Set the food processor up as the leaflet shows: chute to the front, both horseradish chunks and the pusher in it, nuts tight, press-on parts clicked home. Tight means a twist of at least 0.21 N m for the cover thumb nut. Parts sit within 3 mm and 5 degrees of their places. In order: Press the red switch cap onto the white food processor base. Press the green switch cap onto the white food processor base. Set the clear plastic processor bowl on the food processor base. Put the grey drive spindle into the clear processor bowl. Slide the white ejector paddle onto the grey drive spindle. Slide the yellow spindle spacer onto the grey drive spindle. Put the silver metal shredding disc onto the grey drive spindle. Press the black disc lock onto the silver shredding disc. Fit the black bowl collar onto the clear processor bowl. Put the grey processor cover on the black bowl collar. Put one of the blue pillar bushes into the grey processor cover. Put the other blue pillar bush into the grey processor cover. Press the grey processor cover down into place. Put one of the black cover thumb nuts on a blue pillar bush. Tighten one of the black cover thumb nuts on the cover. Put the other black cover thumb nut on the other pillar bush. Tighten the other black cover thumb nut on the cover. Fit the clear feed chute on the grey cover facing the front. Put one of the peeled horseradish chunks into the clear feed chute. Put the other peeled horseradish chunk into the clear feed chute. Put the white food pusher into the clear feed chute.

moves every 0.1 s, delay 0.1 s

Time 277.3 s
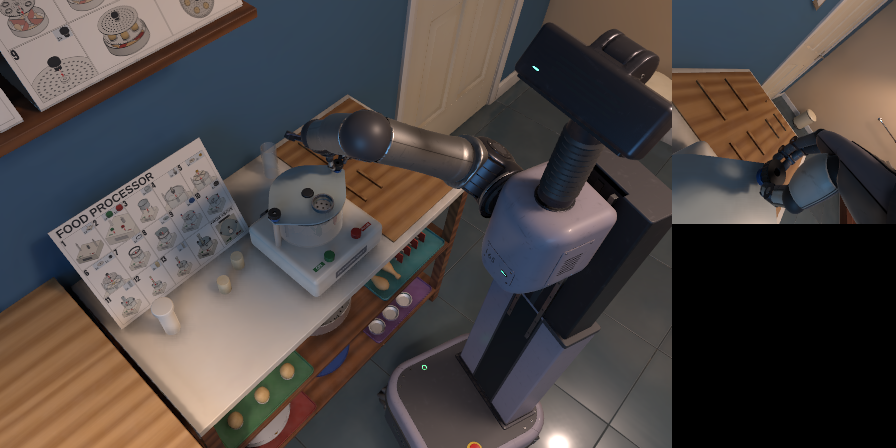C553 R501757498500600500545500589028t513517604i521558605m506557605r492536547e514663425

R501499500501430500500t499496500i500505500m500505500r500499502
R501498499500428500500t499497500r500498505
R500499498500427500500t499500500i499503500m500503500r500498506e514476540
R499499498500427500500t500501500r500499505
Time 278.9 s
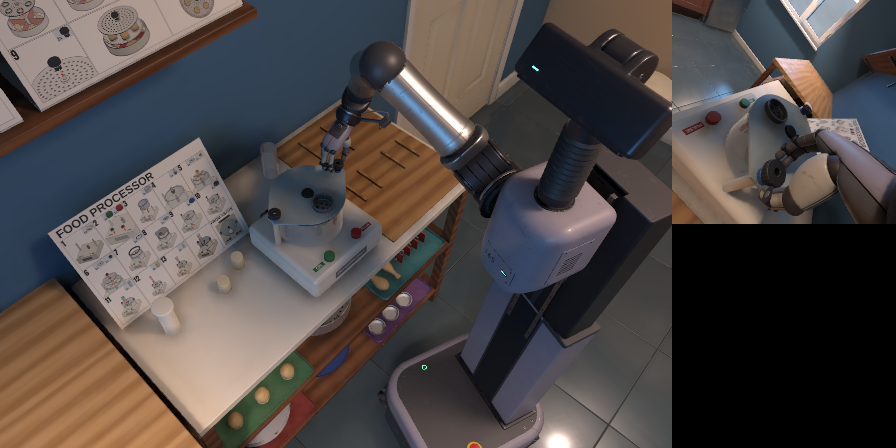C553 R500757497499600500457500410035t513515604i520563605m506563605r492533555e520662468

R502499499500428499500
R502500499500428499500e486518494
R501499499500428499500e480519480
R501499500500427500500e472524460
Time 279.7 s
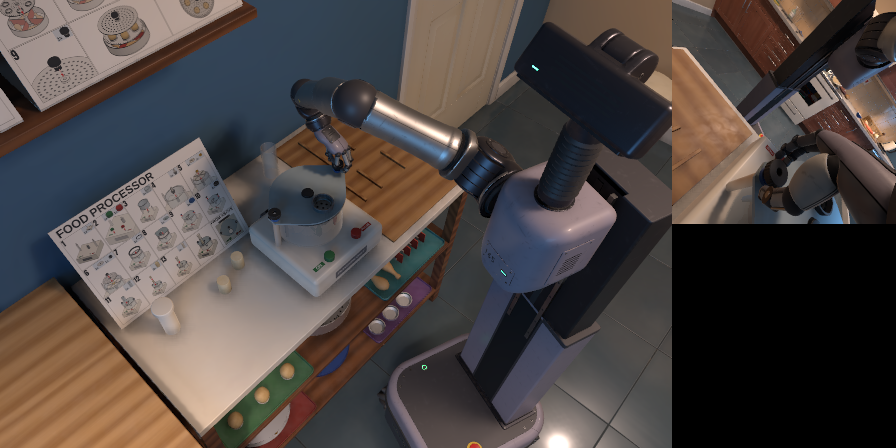C553 R500757497500600500580500440035t513515604i520563605m506563605r492533555e508675452

hold
hold
hold
R501499499500504500500t500504500i500496500m500496500
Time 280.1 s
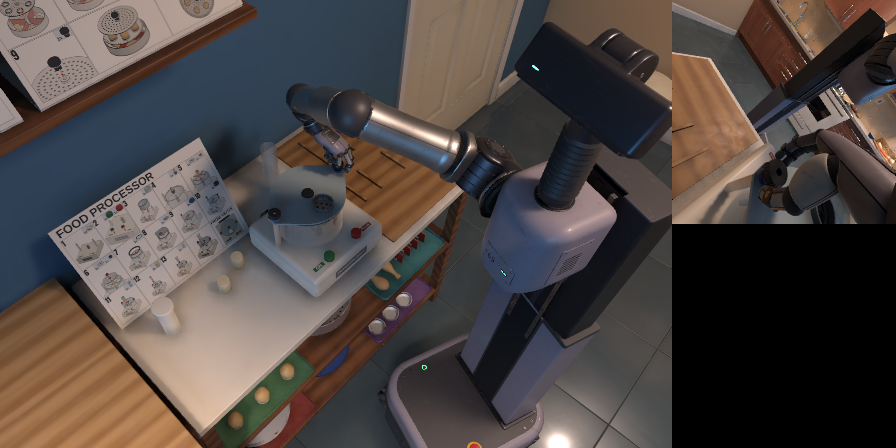C553 R501757497500600500584500445035t513515604i520563605m506563605r492533555e508675451

R501499499500509500500t500512500i500488500m500488500
R501499500500518500500
R501499500500529500500t500501500i500500499m500500499
R500500500500543501500t502508498i499499499m499499498r500500499
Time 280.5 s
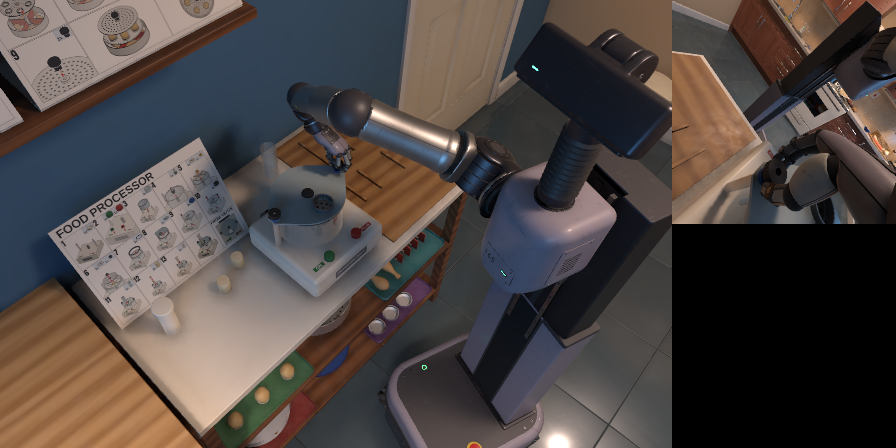C553 R501757497501600500577500436024t512519605i520556606m506556606r492533555e508675454

R500500500500556501500t503516495i499495497m499495496r500500497
R501499500500564500500t503519494i499492498m499492497
R501499499499568500500t503516495
R501498499499570500500t503518494i498489497m500491497r500500498
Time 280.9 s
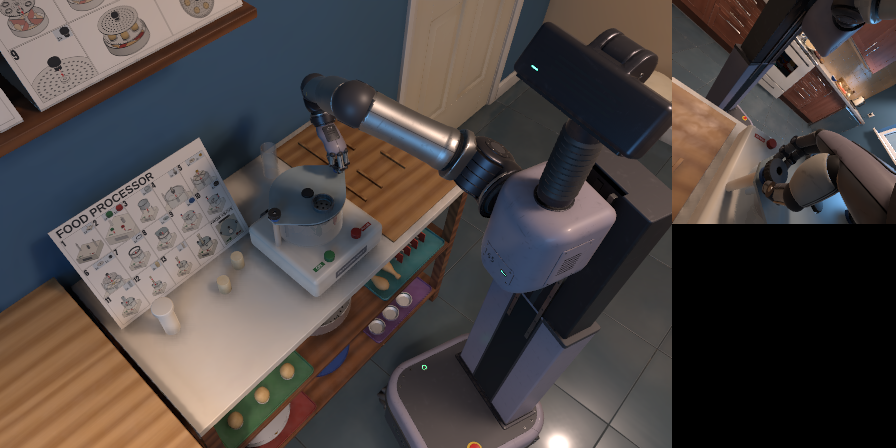C553 R501757497500600500519500402022t512522604i520557605m505556604r492533552e510674460

R501498499499570501500r500500498
R500498499500570501500r500500498
R500498500500570500500e508479494
R500498500500570500500m500492498r500500498
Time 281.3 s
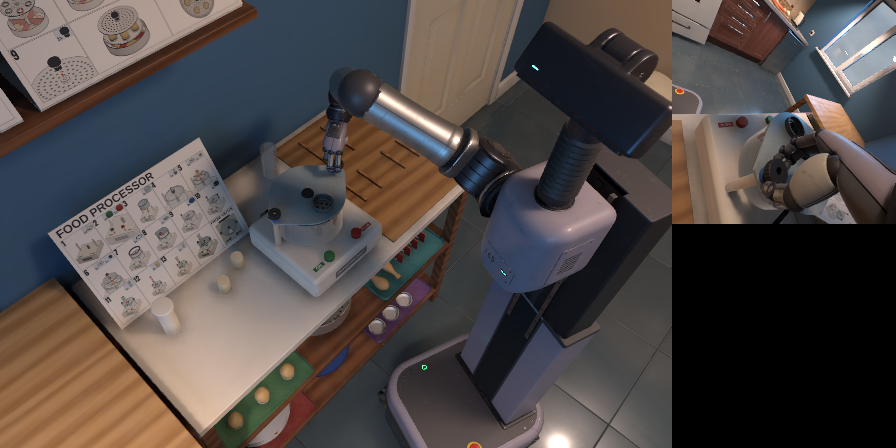C553 R501757497500600500454500411022t512521604i520556605m505556604r492534550e513669460

R500498500500570500500
R501498500500570501500
R501498500500571501500t503519494r500501499
R501499500500571500500
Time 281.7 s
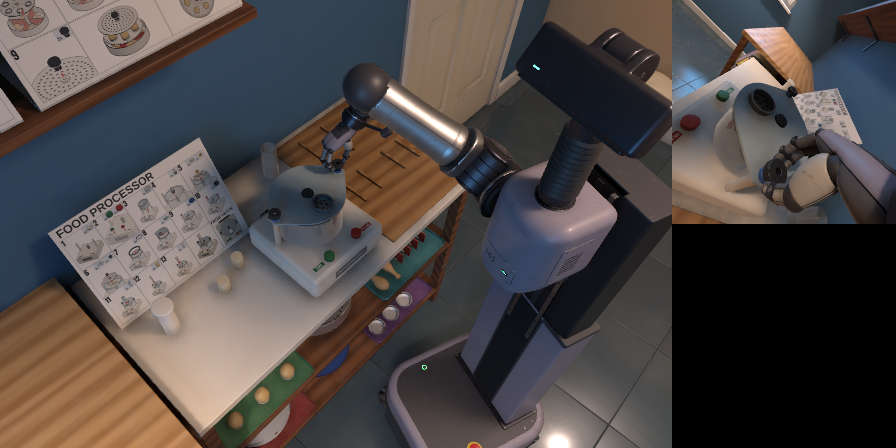C553 R500757497500600500403500478022t513521604i520556605m505555605r492534549e514662453

R501499500500570500500
R501499499500570500500
R501499499500570500500t502520494i499491498r500501499
R501498499500570500500
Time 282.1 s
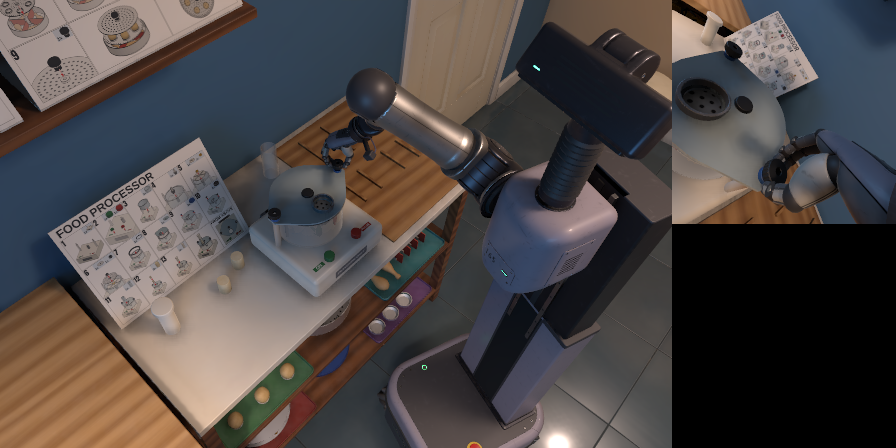C553 R501757497500600500410500543022t513521604i520556605m505555605r492535548e516657440

R501498499500570500500
R501499499500570500500
R501499499500570500500
R501499499500570500500
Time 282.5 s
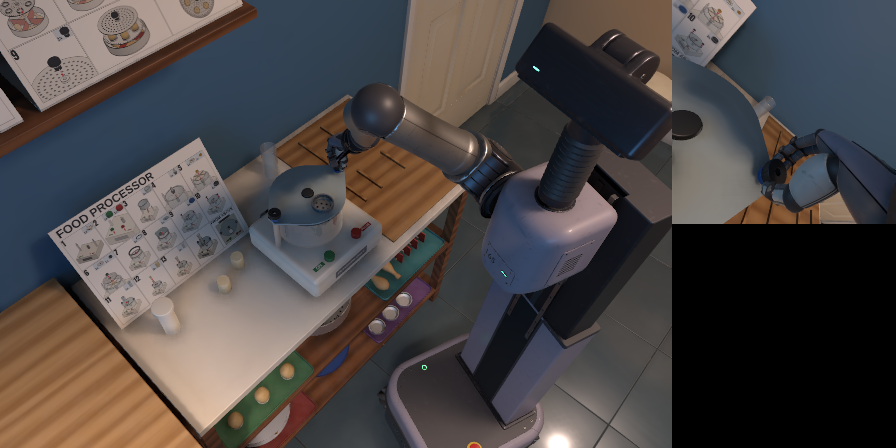C553 R501757497500600500465500594022t513520604i520556605m505555605r492535547e518656430

R500499498500570500500e493511496
R500499498500570500500
R500499498500567500500
R500499498500549499500
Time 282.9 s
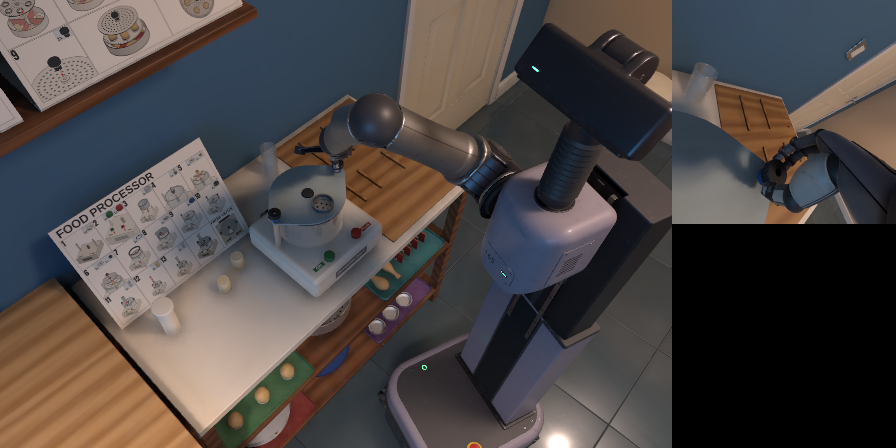C553 R501757497500600500540500592022t512520604i520555605m505555605r492535547e515660429

R500499499500528499500
R500499499
hold
hold
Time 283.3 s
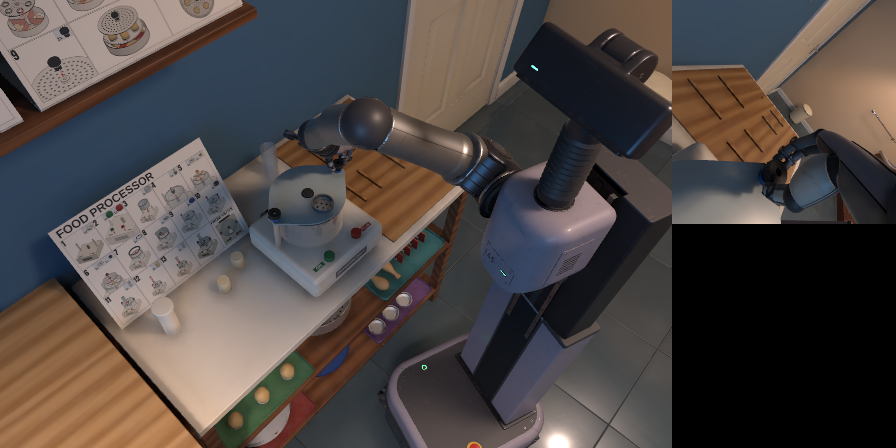C553 R501757497501600500568499573022t512521604i521556605m505555605r492535547e513663431

hold
R501499500500494500500t503515496i498493498m500495498r500501500
R501499500500486500500t501505499i499498499m500498499r500501500
R501499500500468500500t500499500i500501500m500501500r500499500
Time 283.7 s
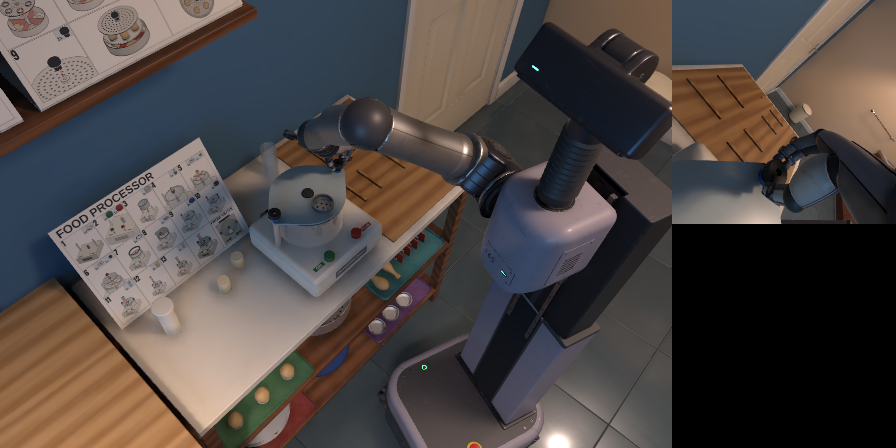C553 R501757497501600500562499579024t512520604i520557605m505556605r492536547e513662430

R501499500500450500500t499498500i501502500m500502500r500499500
R500499500500436500500t499497500i501503500m500503500
R501499500500430500500t499497500i500504500m500504500
R501498499500428500500t500497500i500505500m500505500r500499504e507490506
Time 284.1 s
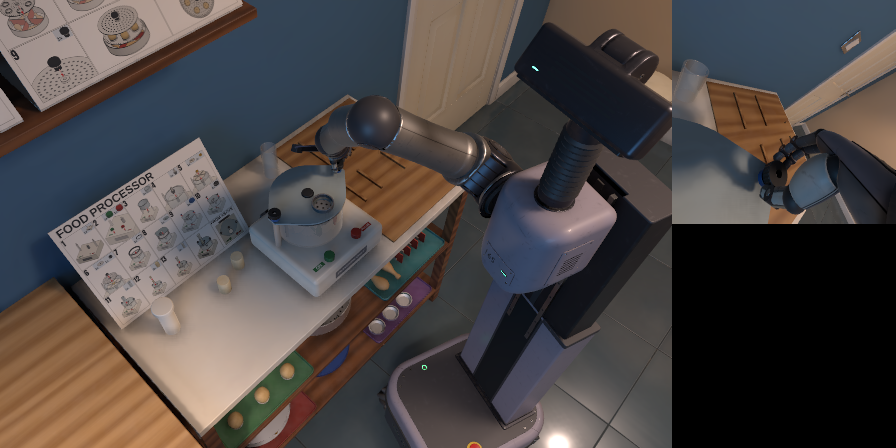C553 R501757498501600500510500600030t512516604i521559605m505559605r492535547e517658428

R501499498500427500500i499504500m500504500
R500499497499427500500t501499500r500499505
R500500496499427500500t501500500r500500505
R501500497499427501500t500501500r500500504
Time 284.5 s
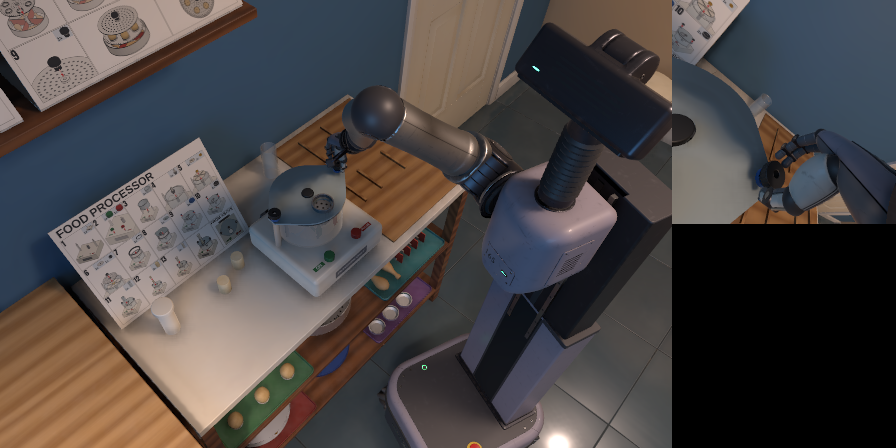C553 R500757498501600501436500576036t513514604i520563605m505563605r492534553e517656434

R501499498499427501500e495509548
R502499498499427501500t500501500
R502499498500427501500
R502500499500428500500
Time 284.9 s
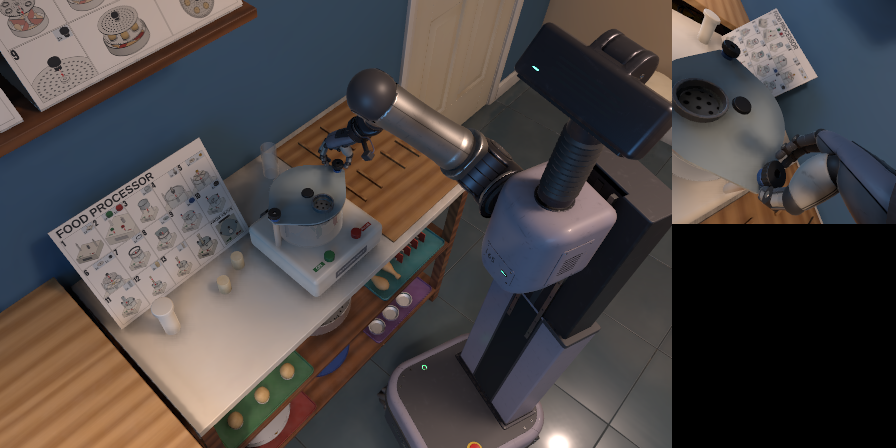C553 R500757497500600500400500507035t512515604i520563605m505563605r492534555e515660448

R502500499500428500500
R502499499500428500500
R502499499499427500500
R503499499499427499500
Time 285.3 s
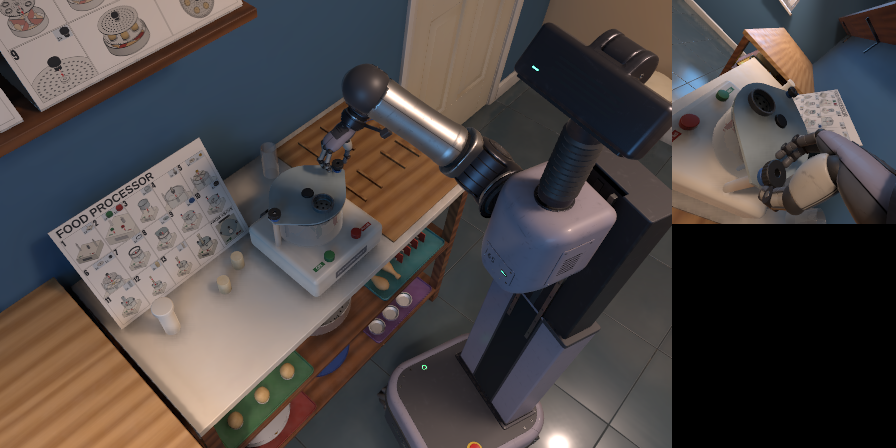C553 R500757497499600500425500434035t512515604i520563605m505563605r492534555e513666458

R502499499500428499500
R502499499500428499500
R501499499500428500500e492517500
R502500499500428500500
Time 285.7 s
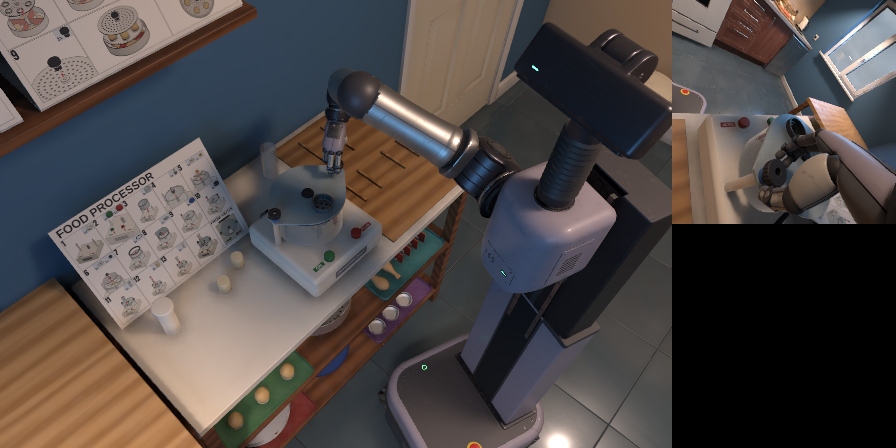C553 R501757497500600500505500400035t512515604i520563605m505563605r492534555e511673460

R501499500500428500500
R501499499500427500500
R500499499500431499500
R500499499500449499500
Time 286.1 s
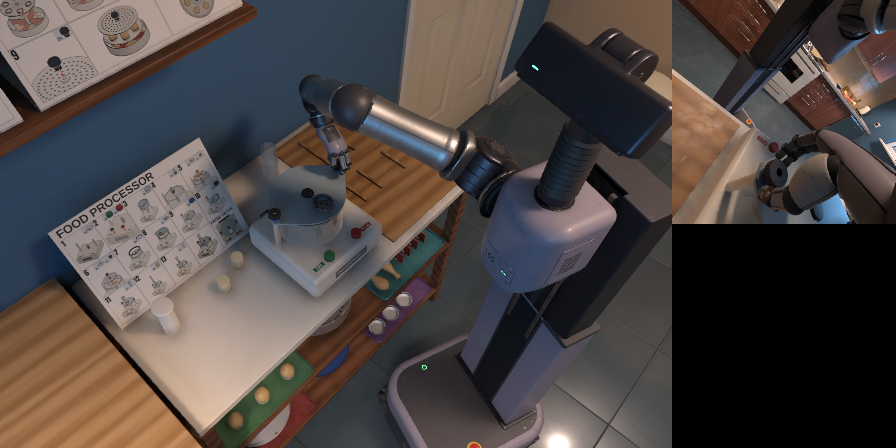C553 R501757497500600500573500432035t512515604i520563605m505563605r492534555e508676454

hold
hold
R501499500500496500500
hold
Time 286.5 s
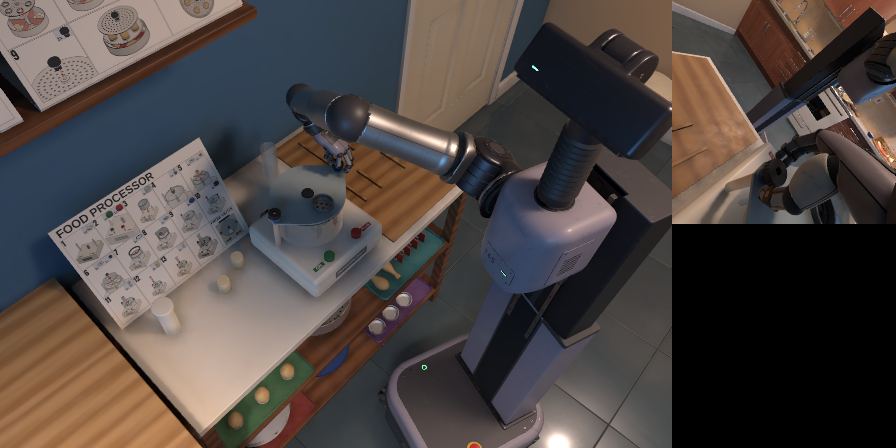C553 R501757497500600500584500445035t512515604i520563605m505563605r492534555e507677450

hold
R501499499500504500500t500504500i500496500m500496500e502498505
R501499499500509500500t500512500i500488500m500488500
R501500499500519500500t500512500i500488500
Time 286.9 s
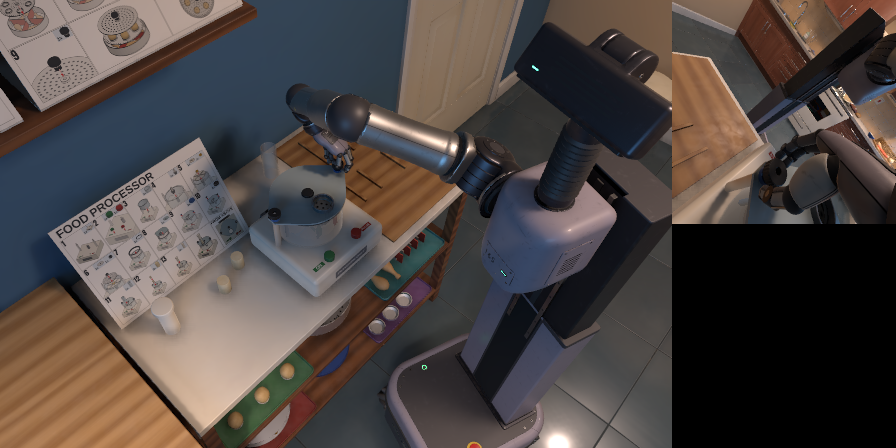C553 R501757497500600500581499441024t512520605i520557606m505556606r492534555e507676451

R501500499500529500500t500503499i500499499m500499499
R500500500500543501500t502510497i499498498m500498498r500500498
R500500500500556501500t503518494i498495497m500495496
R501499500500564500500t503519494i498492498m500493497r500500497
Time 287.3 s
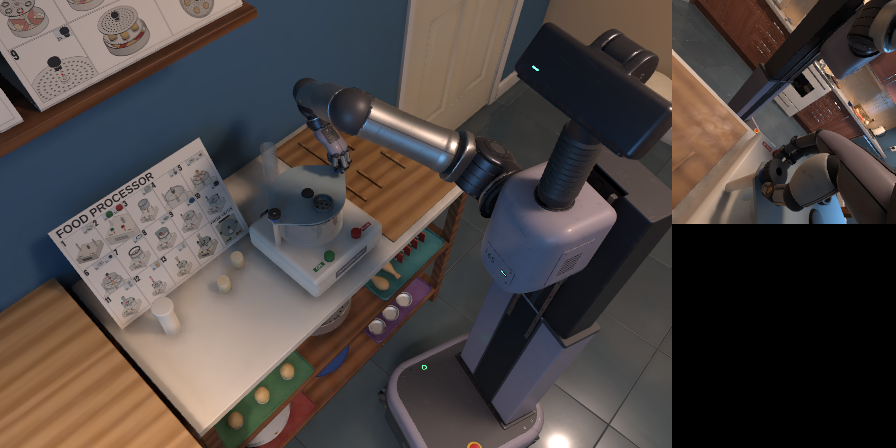C553 R500757497500600500553500415023t512522604i520558605m505557605r492534554e508676456

R501498499499568500500t503519495i499490498m500491497e511487519
R501498499499570500500r500500498
R501499499499570500500r500500498
R501499499500570500500t503519494r500500498
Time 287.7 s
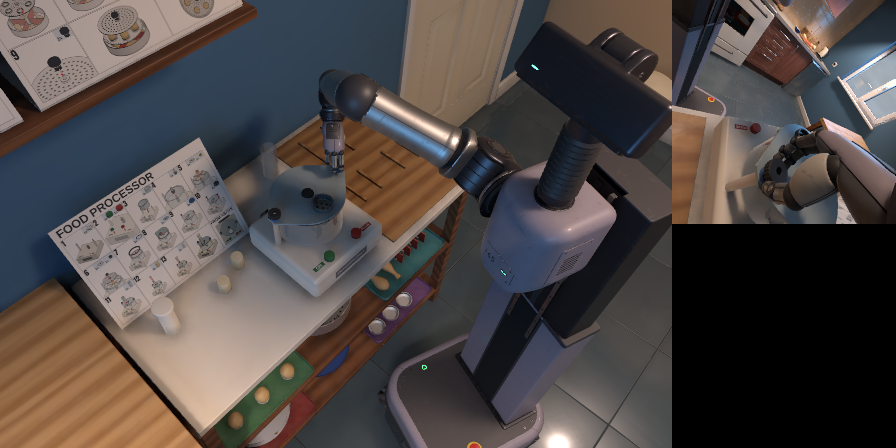C553 R501757497500600500481500402022t512522604i521557605m505556605r492534551e511672461

R500499499500570500500
R500499500500571500500r500500498
R500498500500571501500e507478483
R501498500500570501500
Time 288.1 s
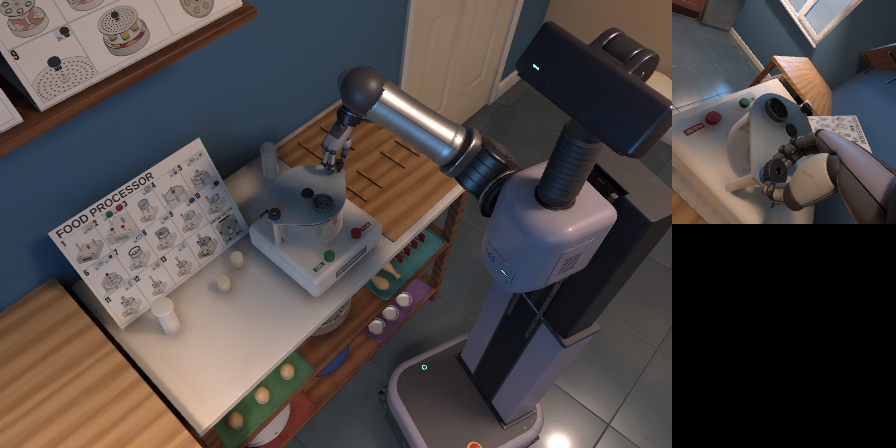C553 R501757497500600500418500443022t512522604i521557605m505556605r492534549e513666457

R501498500500570500500r500501498
R501499499500570500500
R500499499500570500500
R500499499500570500500
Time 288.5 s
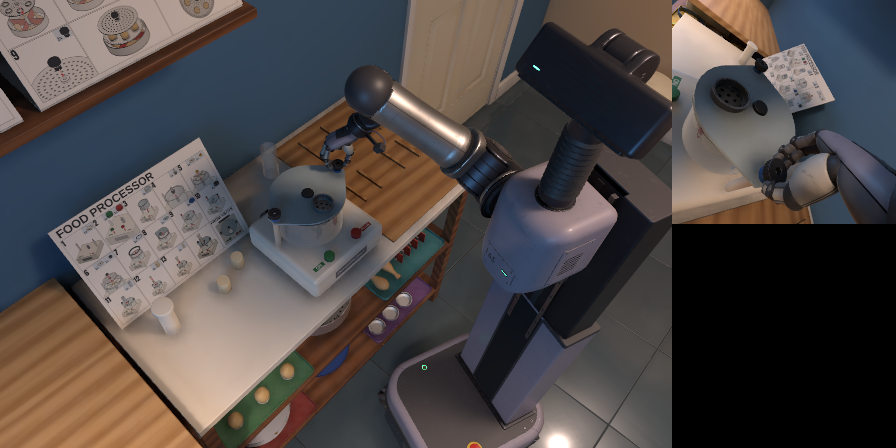C553 R501758497500600500401500516022t513521604i521556605m505555605r492535547e515660448

R501499499500570500500r500501500
R501499499500570500500
R501499499501571500500
R501499499501571500500
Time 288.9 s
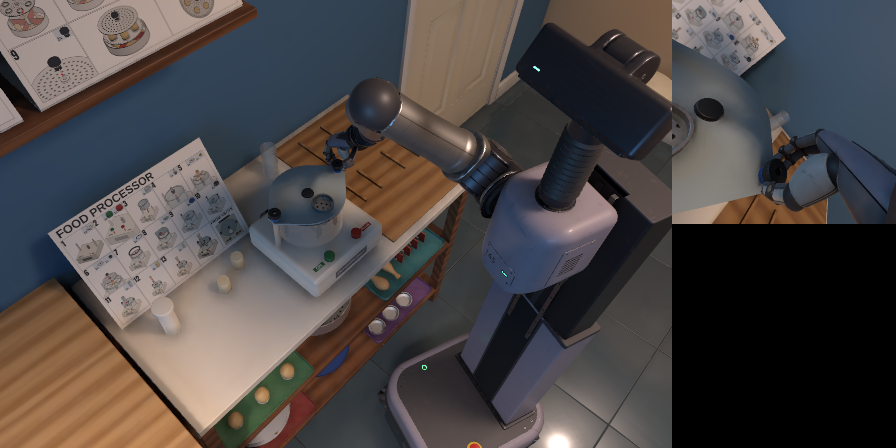C553 R501758497500600500448500585022t513520604i521556605m505555605r492536547e517657434

R501499499501571500500
R500499499500570500500
R500499498500570500500t503521494i498493498m500495498e494509497
R500499498499570500500
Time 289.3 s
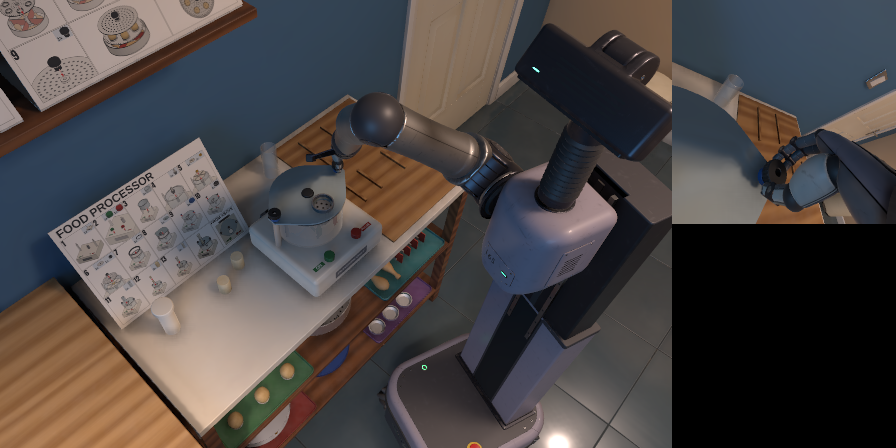C553 R501758497499600500513500599022t512520604i520555605m505554605r492536547e517658428

R500499498499566499500
R500499498500549499500
R500499498500528499500
hold
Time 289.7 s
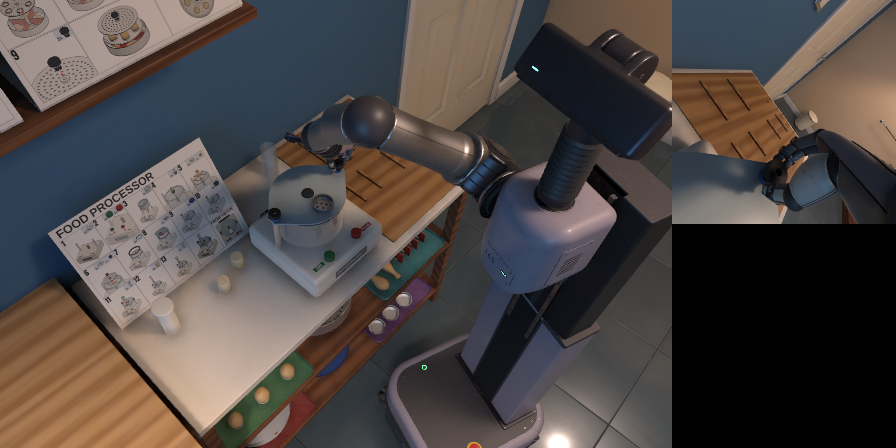C553 R501758497500600500567500574022t512521604i520557605m505556605r492536547e513662431

hold
hold
R501499500i499491497m500492497
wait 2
R501499501
R502499501
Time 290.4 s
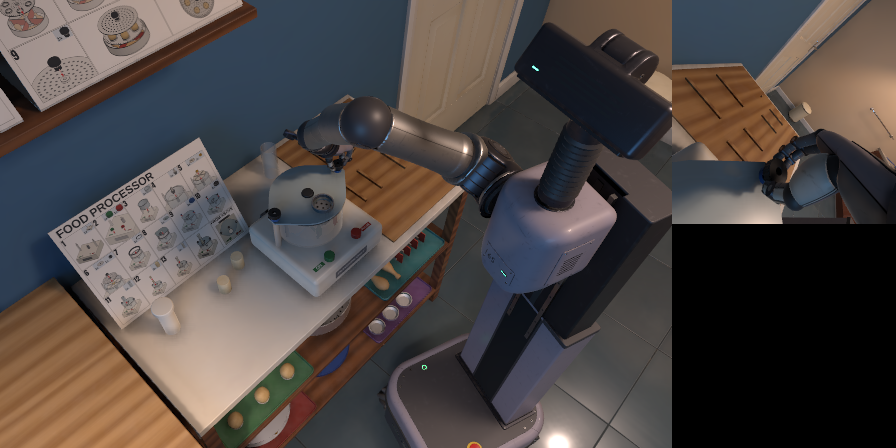C553 R501758497500600500568500573022t513521604i520557605m505556605r492536547e513662431

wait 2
R502499501500494500500t503515496i498493499m500494498
R502499501500486500500t501505499i499498500m500498500
R502498502500467500500t500499500i500501500m500501500
R501499502500450500500t499499500i501502500m500503500
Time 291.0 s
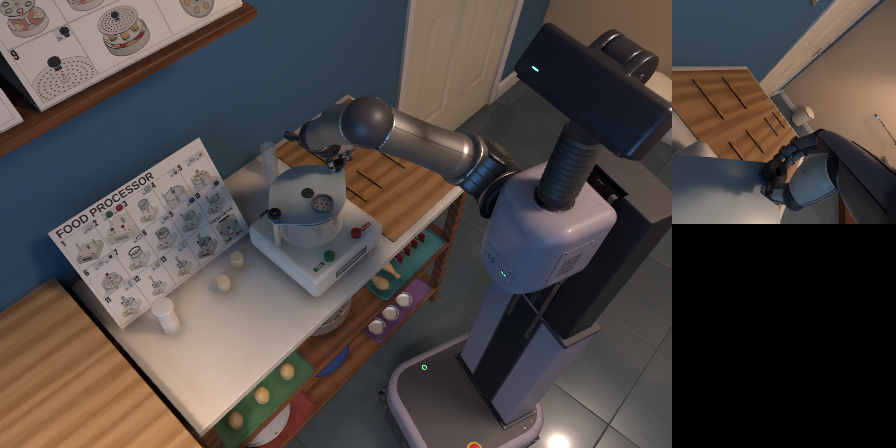C553 R501757497500600500558500582025t513519605i520557605m505556605r492536547e514661430

R501499501500436500500t499498500i501504500m500504500
R502499499501430500500t499498500i500505500m500505500
R502499498501428500500t498498499m500505500r500499504
R501499498500427500500r500498505e501497513
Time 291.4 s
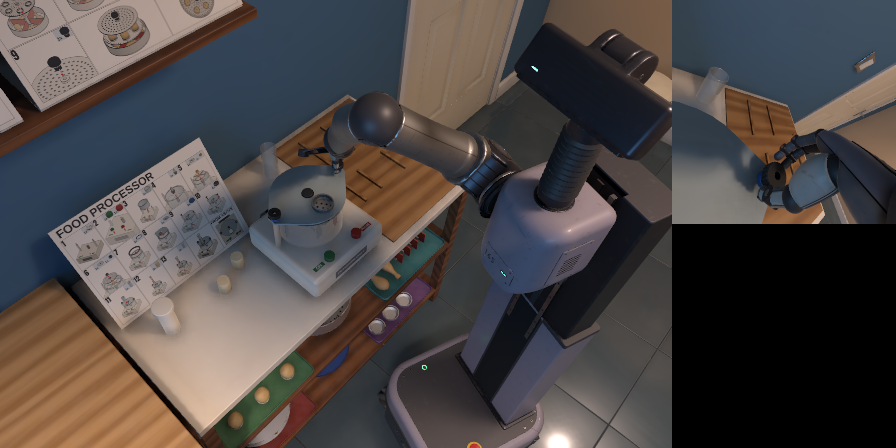C553 R501757498500600501481499598035t513514605i520562605m505562605r492535549e517657429

R500499498500427500500t499501499r500498506
R501500497499426500500i500501500r500499504
R501499496499426500500r500500503
R502499496499426500500t500502500
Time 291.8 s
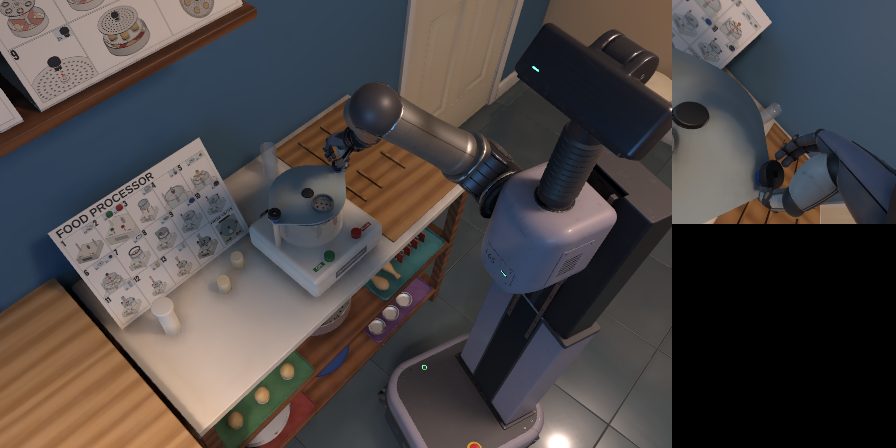C553 R500757498501600501422500563036t512515604i520563605m505563605r492534554e516657438

R502499497500427501500e496512549
R502499497500427501500r500500501
R502500498499427500500
R502500498499427500500
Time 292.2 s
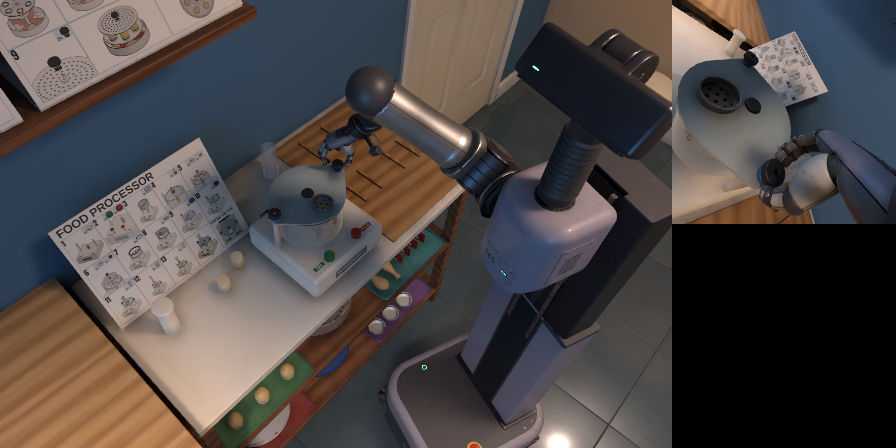C553 R500757498500600501401500488034t512516604i520563605m505563605r492534555e515661452

R503500499499427500500
R503499499500427500500
R503499499500427500500
R502499499500427499500
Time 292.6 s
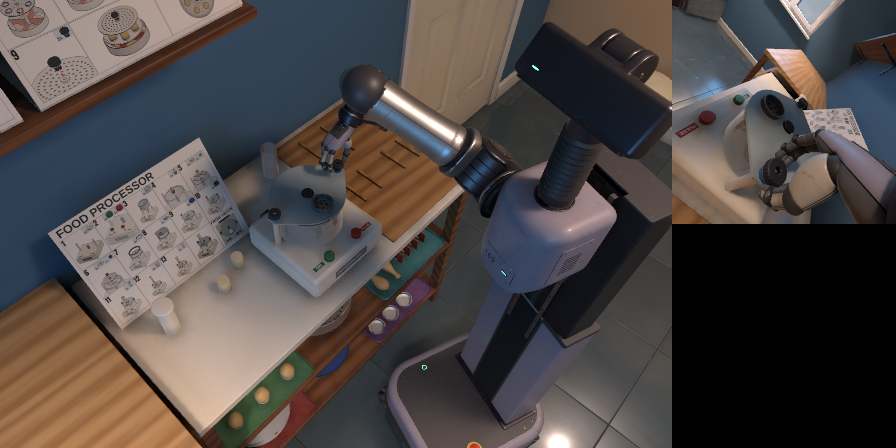C553 R501757497499600500440500420034t512516604i520563605m505563605r492534556e513668460

R501499499500428499500e493520506
R501499499500428499500
R501499499500428500500
R501499499500428500500
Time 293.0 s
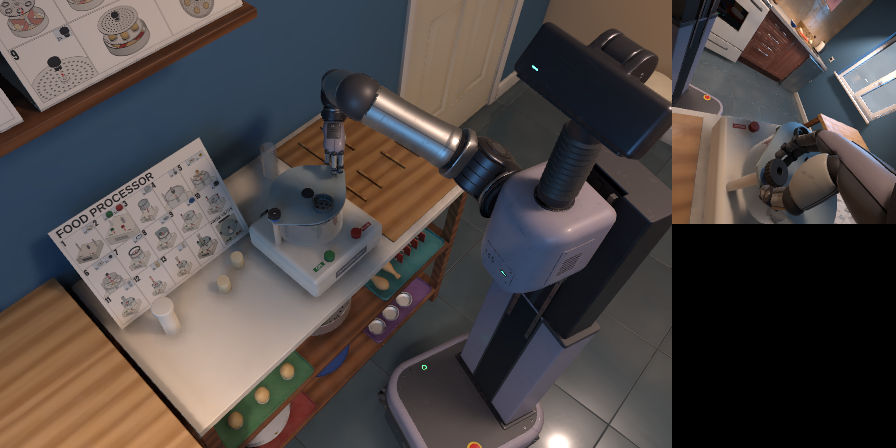C553 R501758497500600500515500401034t512516604i520563605m505563605r492534556e510674460

R501499499500428499500
R501499499500431499500e491505473
R500499499500449499500
hold
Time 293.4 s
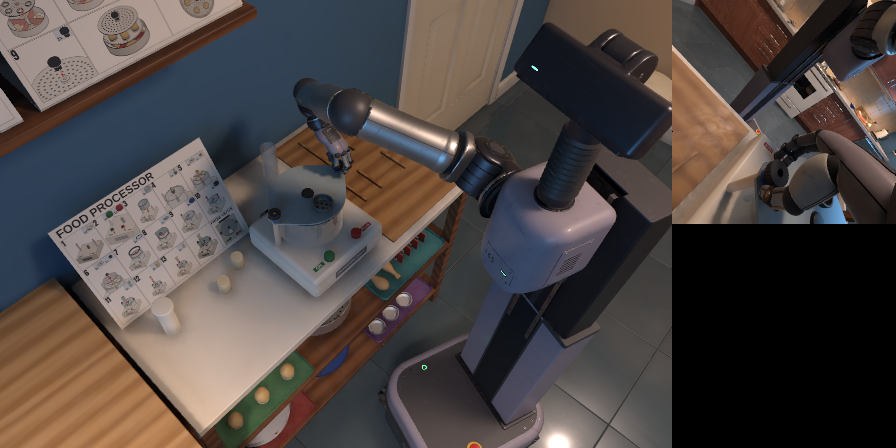C553 R501757497500600500577500437034t512516604i520563605m505563605r492534556e507676452

hold
R501499500500496500500
R501499499
hold
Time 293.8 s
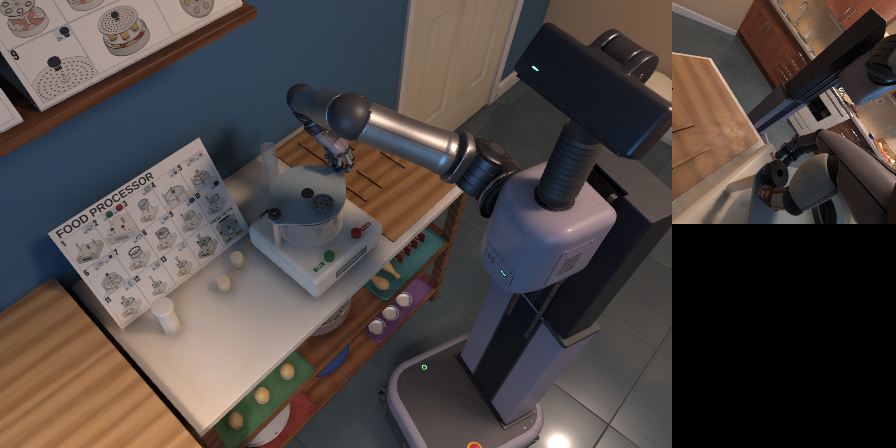C553 R501757498500600500584500446034t512516604i520563605m505563605r492534556e507676451

Rt500503500i500496500m500496500
R500499498500504500500t500511500i500489500m500488500
R500500498500509500500i500489500
R500500498500519500500t500501500i499500500m500501500
